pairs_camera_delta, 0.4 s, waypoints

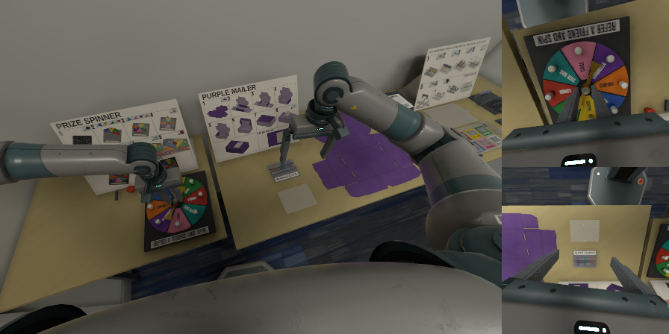R 171 -33 621, 0 55 83, -99 14 -9, 128. L -286 121 713, 0 55 83, -97 21 -14, 30. Base. Camera 1518, 0 -55 -83

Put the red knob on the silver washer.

R: position x=+0 y=+0 z=+0 | L: position x=-36 y=-25 z=-19 rotation rx=+2.0 ry=-0.7 rz=-0.1 | base forward=+0 left=+0 turn_left=+0.0
